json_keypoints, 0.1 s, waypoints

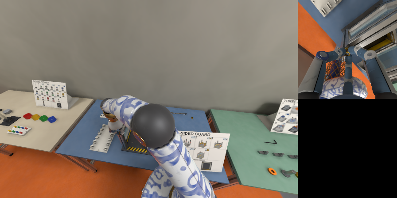R 323 407 256, 1 -1 -100, 43 -90 1, 8, tips 0 -12 146, 13 3 146, -6 8 145. Base. Camera 22 164 852, 73 12 -67, 16 -99 0
{"arm": {"points": [321.6, 407.4, 375.6, 316.8, 419.1, 255.4, 328.7, 394.4, 255.7], "thumb": [0.0, -12.0, 145.8], "index": [12.6, 2.9, 146.4], "middle": [-6.4, 8.1, 144.8]}, "base": [0.0, 0.0, 0.000]}

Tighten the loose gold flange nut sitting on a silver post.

{"arm": {"points": [322.5, 408.2, 375.1, 318.0, 427.4, 254.8, 328.7, 386.5, 255.3], "thumb": [1.0, 12.9, 128.8], "index": [-22.8, -9.2, 118.9], "middle": [14.7, -14.5, 122.9]}, "base": [0.1, -0.4, 0.000]}
